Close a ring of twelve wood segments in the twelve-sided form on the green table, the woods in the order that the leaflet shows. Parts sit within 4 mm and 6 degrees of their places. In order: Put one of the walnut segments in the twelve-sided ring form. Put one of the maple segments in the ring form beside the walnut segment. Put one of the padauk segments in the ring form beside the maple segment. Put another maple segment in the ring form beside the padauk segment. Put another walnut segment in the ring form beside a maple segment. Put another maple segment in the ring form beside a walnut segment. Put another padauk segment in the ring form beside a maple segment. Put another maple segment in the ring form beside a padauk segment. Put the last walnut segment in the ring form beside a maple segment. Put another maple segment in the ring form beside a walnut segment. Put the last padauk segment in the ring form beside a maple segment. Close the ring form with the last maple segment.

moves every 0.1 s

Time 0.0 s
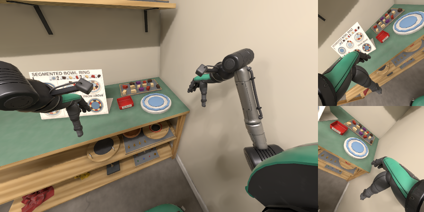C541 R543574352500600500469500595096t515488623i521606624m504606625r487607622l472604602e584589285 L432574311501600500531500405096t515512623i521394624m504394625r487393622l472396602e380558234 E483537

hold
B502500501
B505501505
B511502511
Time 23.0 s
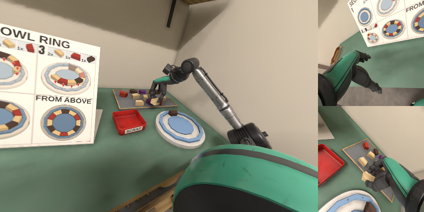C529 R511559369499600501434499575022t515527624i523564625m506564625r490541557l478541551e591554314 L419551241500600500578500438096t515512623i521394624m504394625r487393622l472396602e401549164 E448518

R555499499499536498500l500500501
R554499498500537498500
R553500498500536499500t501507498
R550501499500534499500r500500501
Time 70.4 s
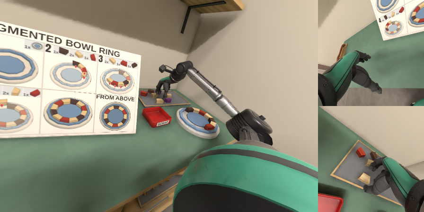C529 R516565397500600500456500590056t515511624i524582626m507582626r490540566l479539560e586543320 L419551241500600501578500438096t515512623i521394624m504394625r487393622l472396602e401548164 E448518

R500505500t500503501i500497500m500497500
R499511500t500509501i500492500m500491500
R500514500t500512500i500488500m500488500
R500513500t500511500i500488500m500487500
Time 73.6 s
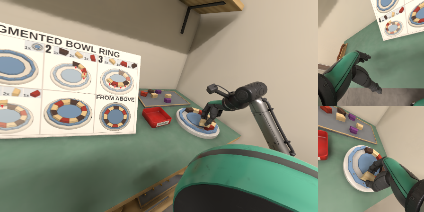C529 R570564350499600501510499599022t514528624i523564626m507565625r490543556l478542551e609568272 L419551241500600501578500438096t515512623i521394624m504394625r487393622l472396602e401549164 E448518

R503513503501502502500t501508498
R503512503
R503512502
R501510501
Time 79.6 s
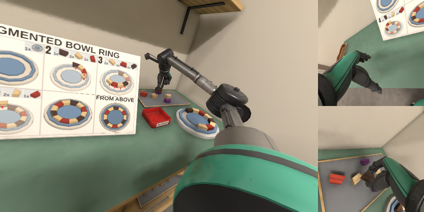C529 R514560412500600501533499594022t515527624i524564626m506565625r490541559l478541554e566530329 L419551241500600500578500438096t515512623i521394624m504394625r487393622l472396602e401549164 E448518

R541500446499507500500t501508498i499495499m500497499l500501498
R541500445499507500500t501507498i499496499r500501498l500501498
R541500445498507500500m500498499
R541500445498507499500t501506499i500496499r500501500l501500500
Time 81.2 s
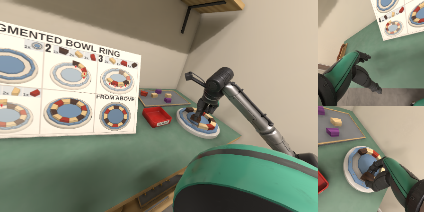C529 R560562353500600500557500582022t516527625i524564626m507565625r490542557l478541552e609551289 L419551241500600500578500438096t515512623i521394624m504394625r487393622l472396602e401548164 E448518

Rt500505499m499499500r500500501
Ri500497499r500499501l501500502
Rt500504499r500499502l500499502
hold
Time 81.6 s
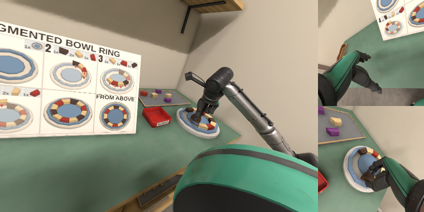C529 R560562353500600500557500582023t515527625i524564626m506565626r490541559l479541554e609551289 L419551241500600501578500438096t515512623i521394624m504394625r487393622l472396602e401548164 E448518

R501502500500501499500r500500502
R501508500500502499500t501505499l500500501
R502512500t501506499
R503513501t501507499m500498499r500500499l501500500
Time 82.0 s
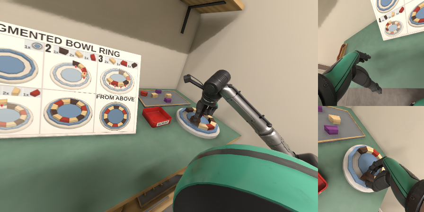C529 R560565354501600500558500581023t515526625i524564626m506565626r490541561l478540555e609552288 L419551241500600500578500438096t515512623i521394624m504394625r487393622l472396602e401548164 E448518

R504511501
R502511500t500506499i499496499l500500499
R501509500
R500505500t500505499
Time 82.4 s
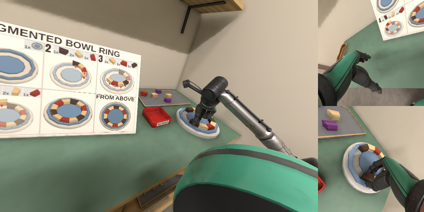C529 R561570354501600500558500581023t515527625i524564626m506565625r490541560l478540554e610553285 L419551241500600501578500438096t515512623i521394624m504394625r487393622l472396602e401548164 E448518

hold
R500500500
Ri500497499
Rt500503500i500498500m500499500
R500501500t500501500i500499500m500499500
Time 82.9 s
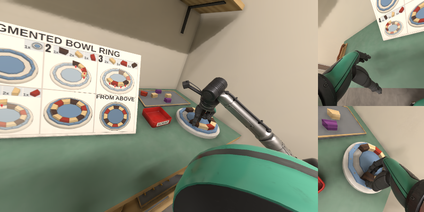C529 R561570354501600500558500581023t515526625i524564626m506565626r490541560l478540554e610553285 L419551241500600501578500438096t515512623i521394624m504394625r487393622l472396602e401548164 E448518

Rt500499500i500501500m500501500
Rt500499500i500502500m500502500
R500495500t500498500i500503500m500503500
R500484501t500497500i500503500m500503500
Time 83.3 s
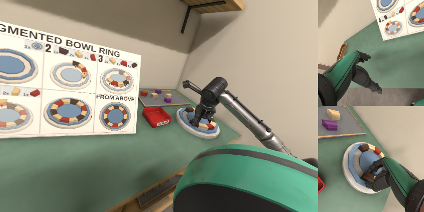C529 R561569354501600500558500581027t515525625i524567626m506568626r490541560l478540554e610553285 L419551241500600501578500438096t515512623i521394624m504394625r487393622l472396602e401548164 E448518

R497476507500497500500t500493500i500509500m500507500r500500502l500500502e496494514
R492475520500491500500t500488499i500513499m500512499r500499504e493491521
R487480536500485500500t500488499i500513499m500513499r500499505
R482489550500478500500m500509500r500499503l500500502e486497530
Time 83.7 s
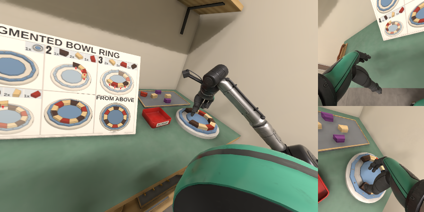C529 R557560365501600499545500590052t515513624i524580625m506580625r490540564l478540556e607550294 L419551241500600501578500438096t515512623i521394624m504394625r487393622l472396602e401549164 E448518

R479497558500474500500t500497500r500500502e483500531
R478500561501473501500e481500531
R478500562501473501500r500500501l501499502
R478499562502472501500l501499502
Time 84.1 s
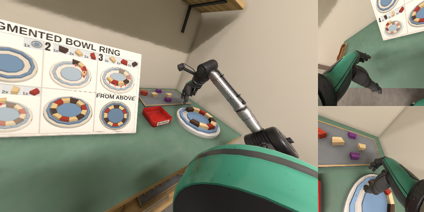C529 R548559390501600498507502600056t515511624i524582625m506583625r490540565l478539558e599548307 L420550241500600500578500438096t515512623i521394624m504394625r487393622l472396602e401548164 E448518

R478499561502472501500
R479500561502473501500
R479502559502474501500
R480504555502476501500
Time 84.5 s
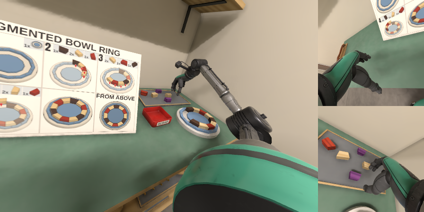C529 R538559414500600498468502595056t515512624i524582625m506583625r490540566l479539559e585541320 L420550241500600501578500438096t515512623i521394624m504394625r487393622l472396602e401548164 E448518

R483505548502479500500
R489510535502485500500e464483519
R494514522502491500500e477491510
R499510510e491497504
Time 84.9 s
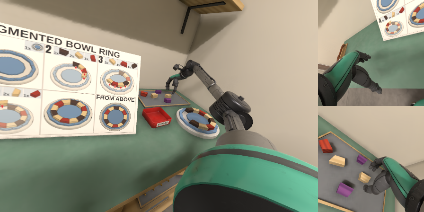C529 R533565428501600499450501587056t515512624i524582625m506583625r490540566l479539559e569535329 L419551241500600501578500438096t515512623i521394624m504394625r487393622l472396602e401548164 E448518

R500505503
R500500501501500501500
hold
R501500500
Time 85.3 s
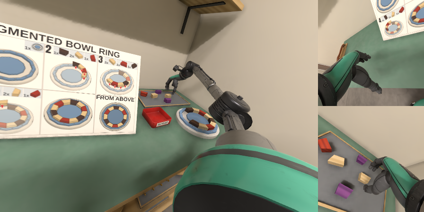C529 R533565428500600500450500587056t515512624i524582625m506583625r490540566l479539559e568535329 L419551241500600501578500438096t515512623i521394624m504394625r487393622l472396602e401548163 E448518

hold
hold
hold
R499506499500499500500t500506500i500494500m500494500
R499512498t500511500i500489500m500489500
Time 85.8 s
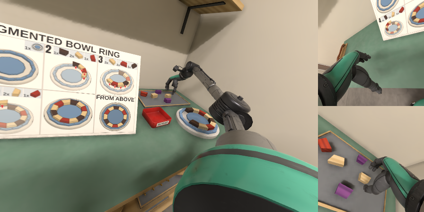C529 R533566428500600500450500586054t515512624i524581625m506582625r490540566l479539559e569535329 L419551241500600501578500438096t515512623i521394624m504394625r487393622l472396602e401548164 E448518

R499515498t500512500i500488500m500488500
R500514499t500511500i500488500m500488500
R500512499t500509500i500495500m500495500
R500509499t500503500i500495500m500494500
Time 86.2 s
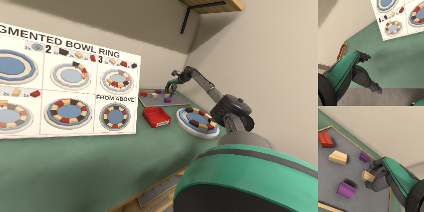C529 R533572428500600500449500586026t515526625i524567625m506567626r490540566l479539559e571537328 L419551241500600501578500438096t515512623i521394624m504394625r487393622l472396602e401548163 E448518

R500505500t500503500i500497500
Rt501502499i499498500m500498499
Rt501509498i499497499m500497498r500500498l500500498
R501498500t501514496i499495498m500495497r500500497
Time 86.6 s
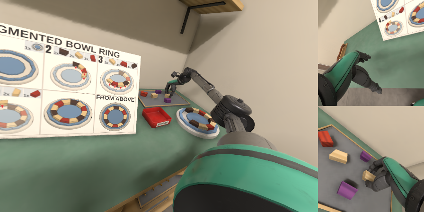C529 R533573428500600500449500586023t515527624i524565625m506566625r490540565l479539559e571537328 L419551241500600501578500438096t515512623i521394624m504394625r487393622l472396602e401548164 E448518

R500487500l501500497
R500475498500499499500t501513496i499493498m500493498r500500497l501501497
R502469492500495499500r500500497
R505471483500489500500l500500498
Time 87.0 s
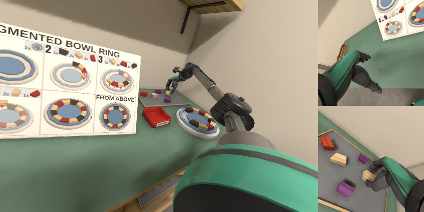C529 R533565426501600500447500585021t515529624i524565625m506565625r491540561l479540555e570535328 L419551241500600500578500438096t515512623i521394624m504394625r487393622l472396602e401548163 E448518

R510480467500479500500r500500497l500500498
R514489453499469500500
R516496445499464501500r499501497l500501498
R516499443499463501500
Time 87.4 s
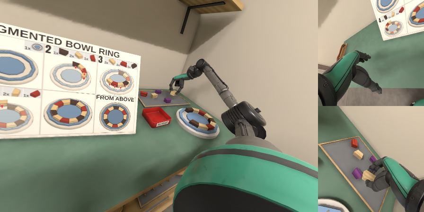C529 R538560409501600501419500558021t515529624i524565625m506565625r491540559l479540553e582539322 L419551241500600500578500438096t515512623i521394624m504394625r487393622l472396602e401548164 E448518

R517500443499463500500
R517499443499463500500r500501499l500501499
R517499443498463501500
R516500443498463501500
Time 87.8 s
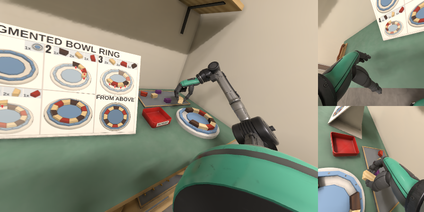C529 R546559386500600501400500510021t515529624i524565625m506565625r490541557l478541552e592547315 L419551241500600500578500438096t515512623i521394624m504394625r487393622l472396602e401548164 E448518

R516501444498464500500r500501499l500501499
R515502448499466500500e512510486
R512506460499474500500
R508509474498483500500
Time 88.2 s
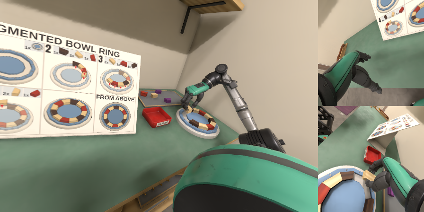C529 R552560365500600502407501464021t515529624i524565625m506565625r490542556l478542551e597552308 L419551241500600500578500438096t515512623i521394624m504394625r487393622l472396602e401548164 E448518

R503507488498491500500
R501503496
hold
hold
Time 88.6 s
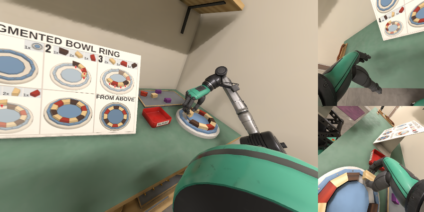C529 R553562362500600500410500457021t515529624i524565625m506565625r490542556l478542551e598553307 L419551241500600501578500438096t515512623i521394624m504394625r487393622l472396602e401548164 E448518

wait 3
R500500499
Rt500512497r500501499
hold
R500500500
hold
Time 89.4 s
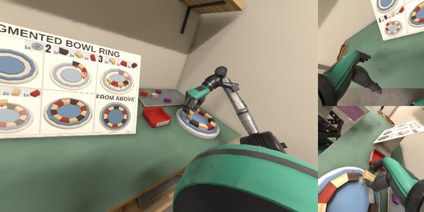C529 R553563362500600500410500457022t514529624i523565625m506565625r490543555l478542551e598553307 L419551241500600501578500438096t515512623i521394624m504394625r488393622l472396602e401548164 E448518

R500501500
R501506499500500501500
R502512498
R503514498500500501500
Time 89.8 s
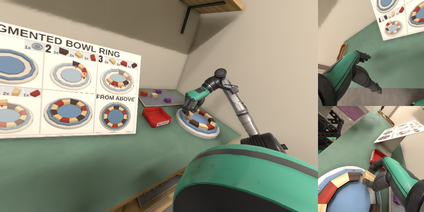C529 R553565362499600500410499457022t514529624i523565625m506565625r490543555l478542551e599554306 L419551241500600501578500438096t515512623i521394624m504394625r488393622l472396602e401548164 E448518

R504512498
R504510499
R502509499
R500506500
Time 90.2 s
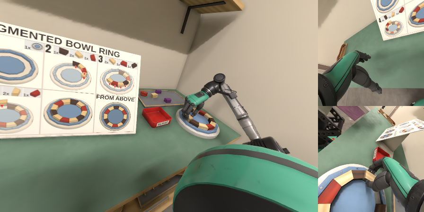C529 R555570361499600500410499457022t514528624i523565625m506565625r490543555l478542551e600556304 L419551241500600501578500438096t515512623i521394624m504394625r487393622l472396602e401548164 E448518

R500502500
hold
hold
Rt500507499i500497500m500497499
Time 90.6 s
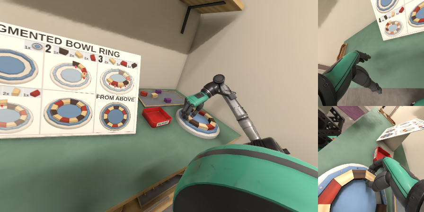C529 R555571361499600500410499457021t514528624i523565625m506565625r490543555l478542551e600556304 L419551241500600501578500438096t515512623i521394624m504394625r487393622l472396602e401548164 E448518

R500500499t500500499i500499500m500499500
Rt500499500i500501500m500501500
R500498500t500499500i500502500m500502500
R500487501t500499500i500503500m500503500
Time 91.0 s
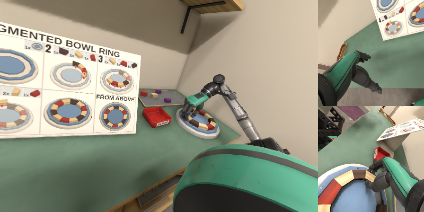C529 R555571361499600500410499457025t514526624i524566625m506566625r490543555l478542551e600556304 L419551241500600501578500438096t515512623i521394624m504394625r487393622l472396602e401548164 E448518

R497475502500503500500t500498500i500503500m500503500
R486472510500512500500t500492500i500509500m500509500r500499504l501498502e495490509
R475477519500523500500t501487500i500514500m500513500l500499502e495489509
R465487528500532499500t501488500m500512500r500498507l500499504e495490508
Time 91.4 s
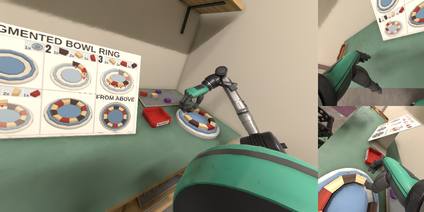C529 R549561365499600500404499473040t514520624i524575625m506575625r490542558l478541552e597553308 L419551241500600501578500438096t515512623i521394624m504394625r487393622l472396602e401548164 E448518

R459495532500538499500r500499504l500499503
R456499534500540500500t500496500r500500502l501497504
R456500535501541500500i500501500r500500502l501498503
R455500535501541500500l501499504
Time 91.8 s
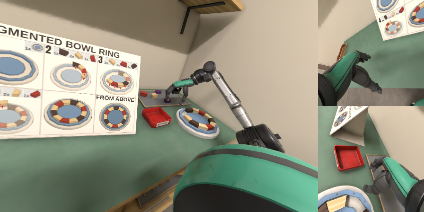C529 R531560379500600499404500528055t515512624i524582625m506582625r490541562l479539557e594549312 L419551241500600501578500438096t515512623i521394624m504394625r488393622l472396602e401548163 E448518

R455500535501541500500
R455500535501540500500r500500502
R456500535502540500500
R456500535502541500500
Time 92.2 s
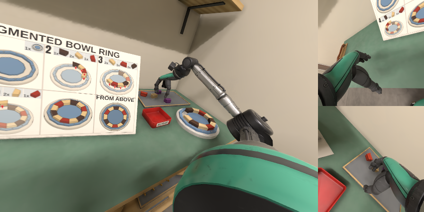C529 R512560393500600499435501576056t515511624i524582625m506582625r490541565l479539559e585542321 L419551241500600501578500438096t515512623i521394624m504394625r487393622l472396602e401548163 E448518

R456500535501541500500r500499501
R456502535501540500500e445477527
R458506533501538499500e440481523
R468513524501529499500e450488515
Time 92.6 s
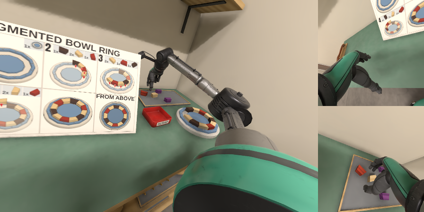C529 R495560407500600499486501599056t515511624i524582625m506582625r490540566l479539559e563531330 L420551241500600500578500438096t515512623i521394624m504394625r487393622l472396602e401548164 E448518

R481515515502518499500e469491507
R494512507502509500500
hold
hold
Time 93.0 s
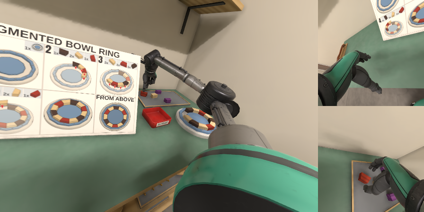C529 R489565411499600500503500600056t515511624i524582625m506582625r490540566l479539559e554530332 L419551241500600501578500438096t515512623i521394624m504394625r487393622l472396602e401548164 E448518

hold
hold
hold
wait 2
R500506500499500499500t500506500i500494500m500494500
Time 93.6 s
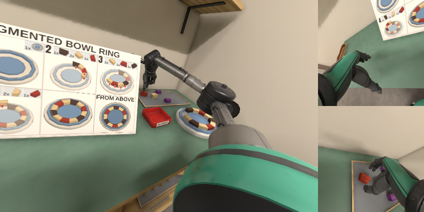C529 R489565411499600500503500600056t515511624i524582625m506582625r490540566l479539559e555530332 L419551241500600501578500438096t515512623i521394624m504394625r487393622l472396602e401548164 E448518

R499512499t500512500i500489500m500489500
R499515499t500512500i500488500m500488500
R500514500t500511500i500488500m500488500
R501512500t500509500i500495500m500495500e502499500
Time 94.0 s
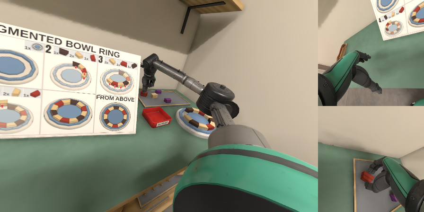C529 R489570411500600500503500600031t515523624i524569625m506569625r490540566l479539559e555531332 L419551241500600500578500438096t515512623i521394624m504394625r487393622l472396602e401548164 E448518

R501509500t500502500i500495500m500495500e502498499
R500504499t500503500i500497500m500497500e501498500
Rt500501500i500499500m500498500
Rt501507498i499498499m500497498r500501498l500501499
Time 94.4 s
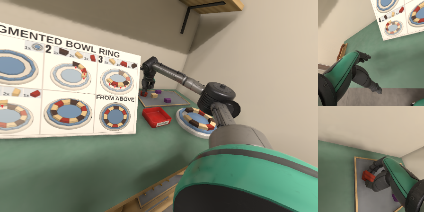C529 R489573411500600500503500600024t515526624i524565625m506565626r490540566l479539559e555530332 L419551241500600500578500438096t515512623i521394624m504394625r487393622l472396602e401548164 E448518

R500497500t501512496i499495498m500495497r500500497l500500497
R500487500t501513496i499494498m500494497l501500497
R501475499500499500500t501512497i499493498r500500497l501500497
R508470495500494500500m499494498r500500497l501501497
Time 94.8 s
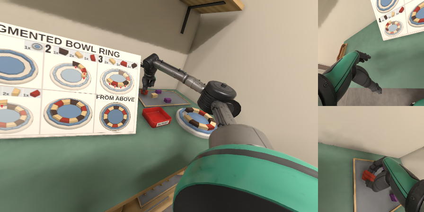C529 R489568411500600500503500600022t515528623i523565625m507565625r491540563l479539556e555529332 L419551241500600500578500438096t515512623i521394624m504394625r487393622l472396602e401548163 E448518

R517472489500488500500
R533481480500478500500r499500497l500500498
R545490471500469501500l500500498
R552497467499464501500r500501497l500500498
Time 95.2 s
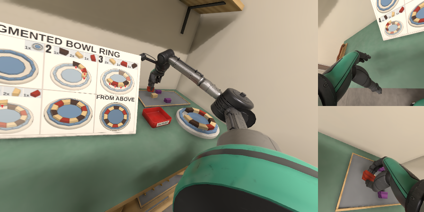C529 R501560403500600500474500596022t515528624i523565625m506565625r490540559l479540554e572533327 L419551241500600501578500438096t515512623i521394624m504394625r487393622l472396602e401548164 E448518

R553499466499463500500
R553500466499462500500
R553500465499462500500t500512497r499501499l500501499e532530473
R553499465499462501500
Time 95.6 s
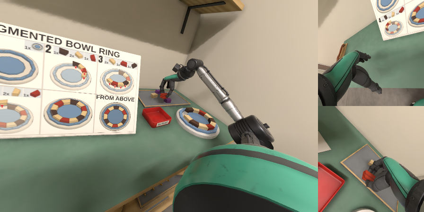C529 R524559389500600501428500569022t515528624i523565625m506565625r490541557l479540552e590548316 L419551241500600500578500438096t515512623i521394624m504394625r487393622l472396602e401548164 E448518

R554499466499463500500
R553500467499463500500i500494499r500501499l500501499e513514483
R549502468499465500500e510509486
R538506476499473500500
